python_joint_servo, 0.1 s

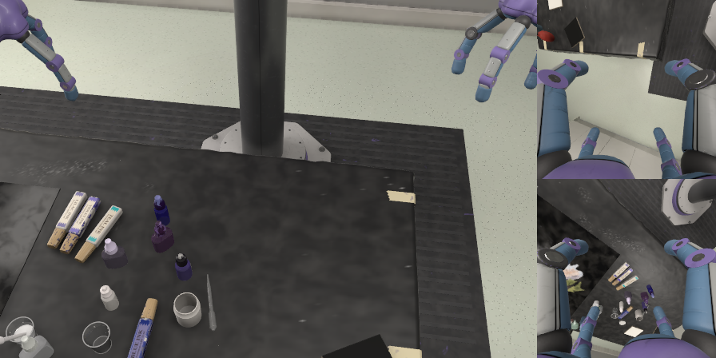R joints -23 111 99 -88 72 107, 495 -557 254, 4 7 -100, 48 87 8, 174, tips 0 -97 179, 97 0 179, 0 97 179, -97 0 179. L joints 39 10 85 75 -133 82, 725 257 264, 30 -28 -91, -87 -47 -15, 175, tips 0 98 179, 97 0 179, 0 -97 179, -97 0 179. Camera 1314 -328 894, -61 16 -78, 26 97 0
right.servo_j([-0.407, 1.941, 1.733, -1.543, 1.249, 1.866])
right.gripper.move(0.174)
right.move_thumb(0.000, -0.097, 0.179)
right.move_index(0.097, 0.000, 0.179)
right.move_middle(0.000, 0.097, 0.179)
right.move_ring(-0.097, 0.000, 0.179)
left.servo_j([0.678, 0.169, 1.486, 1.317, -2.324, 1.430])
left.gripper.move(0.175)
left.move_thumb(0.000, 0.098, 0.179)
left.move_index(0.097, 0.000, 0.179)
left.move_middle(0.000, -0.097, 0.179)
left.move_ring(-0.097, 0.000, 0.179)

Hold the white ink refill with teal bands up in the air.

right.servo_j([-0.418, 1.874, 1.664, -1.436, 1.188, 1.772])
right.gripper.move(0.160)
right.move_thumb(0.000, -0.092, 0.179)
right.move_index(0.086, 0.000, 0.179)
right.move_middle(0.000, 0.086, 0.179)
right.move_ring(-0.086, 0.000, 0.179)
left.servo_j([0.653, 0.167, 1.519, 1.344, -2.279, 1.366])
left.gripper.move(0.161)
left.move_thumb(0.000, 0.093, 0.179)
left.move_index(0.086, 0.000, 0.179)
left.move_middle(0.000, -0.086, 0.179)
left.move_ring(-0.086, 0.000, 0.179)
